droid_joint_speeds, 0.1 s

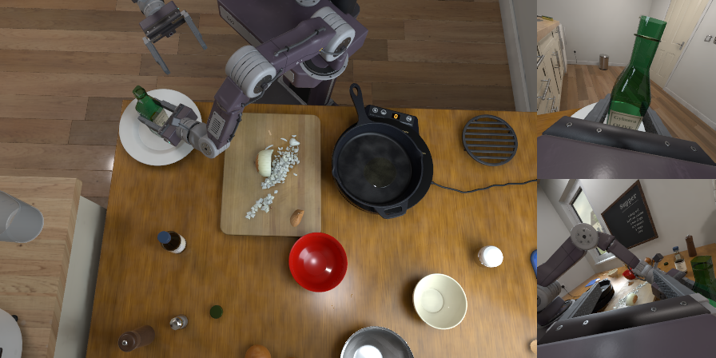R joints 23 34 131 78 89 27, 377 -45 280, 20 98 -7, 95 -21 -21, 110. L joints -2 62 92 96 67 27, 530 -68 127, 23 -92 -31, -97 -24 0, 60. Torso joints 608. Camera 635 552 1224, -19 -19 -96, -73 69 1

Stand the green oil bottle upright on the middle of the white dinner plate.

[0.00, 0.00, 0.00, 0.00, 0.00, 0.00, 0.00, 0.00, 0.00, 0.00, 0.00, 0.00, 0.00, 0.55, 0.000]
